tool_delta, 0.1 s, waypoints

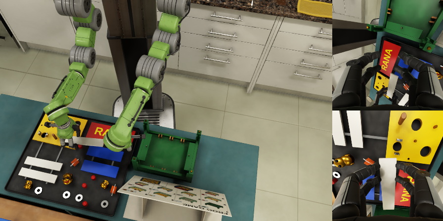R -433 1256 587, -1 100 -4, 10 4 99, 31, tips 18 -22 146, 18 25 146, -18 25 146, -18 -23 145. L -174 1172 564, 0 89 46, 0 46 -89, 40, tips 18 33 147, 18 -23 147, -18 -23 147, -18 24 147. Base. Camera 1363, 0 86 51, 100 0 0

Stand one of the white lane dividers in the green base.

R413515488523498493486t500526487i500462481m500462481r500535483 L498500502502499497484t500492499i500508498m500508498r500491498 B500500500
